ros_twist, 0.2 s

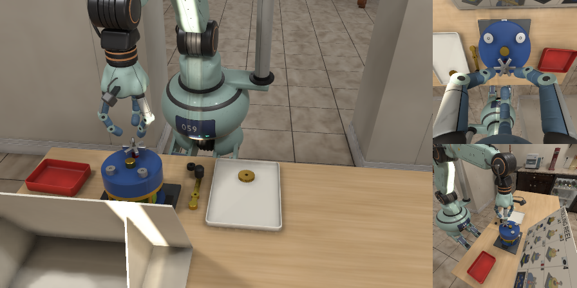R 531 2 207, -1 -1 -100, -41 -91 1, 38, tips 0 -27 146, 23 13 146, -23 13 146. Base. Camera 1197 334 661, -80 -18 -57, -22 98 0

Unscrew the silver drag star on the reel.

twist: {linear: {x: -0.002, y: -0.001, z: -0.132}, angular: {x: 0.00, y: 0.00, z: 0.00}}
gripper: {position: 0.038}
thumb: {thumb_x: 0.000, thumb_y: 0.000, thumb_z: 0.000}
index: {index_x: 0.000, index_y: 0.000, index_z: 0.000}
middle: {middle_x: 0.000, middle_y: 0.000, middle_z: 0.000}
cmd_vel: {linear: {x: 0.000, y: 0.000}, angular: {z: 0.00}}
